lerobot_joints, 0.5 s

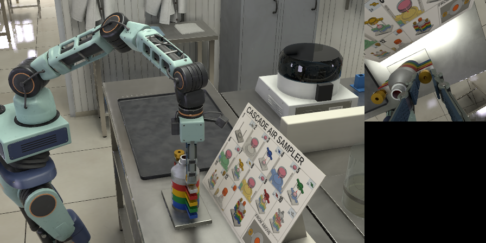R joints 44 60 -61 62 50 83 117, 240 -591 172, 1 1 -100, -53 -85 -1, 29. Torso joints 415. Base. Camera -413 -1474 910, 51 72 -47, 81 -58 -1
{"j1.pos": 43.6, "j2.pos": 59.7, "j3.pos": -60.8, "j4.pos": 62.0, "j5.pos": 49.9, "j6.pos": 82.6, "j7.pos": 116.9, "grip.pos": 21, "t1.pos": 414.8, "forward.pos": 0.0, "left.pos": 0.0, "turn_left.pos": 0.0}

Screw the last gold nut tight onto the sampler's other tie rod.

{"j1.pos": 42.1, "j2.pos": 62.2, "j3.pos": -66.5, "j4.pos": 62.2, "j5.pos": 55.0, "j6.pos": 84.8, "j7.pos": 154.2, "grip.pos": 28, "t1.pos": 414.2, "forward.pos": 0.0, "left.pos": 0.0, "turn_left.pos": 0.0}
